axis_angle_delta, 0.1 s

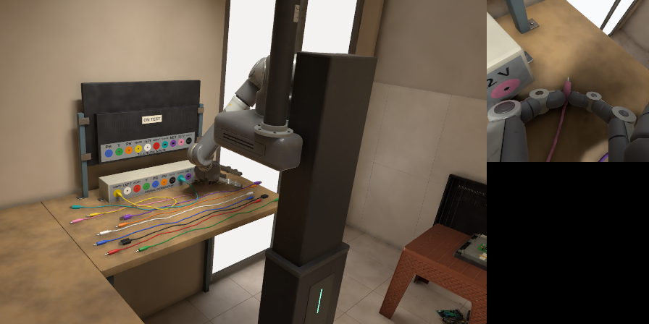R 627 -224 10, 42 -58 -70, -71 -69 14, 4, tips 0 -16 158, 30 126 155, 0 11 161, -30 128 154. Base. Camera -623 775 675, 69 -65 -33, -66 -74 8

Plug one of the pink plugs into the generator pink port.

position: -0.1 -0.1 -0.3; rotation: -0.25 0.88 -0.41 0.2; gripper: 0.0; thumb: 0.0 2.2 -1.5; index: 0.0 0.0 0.0; middle: 0.0 -3.3 -2.7; ring: 0.0 -0.1 0.1
base: 0.0 0.0 0.0
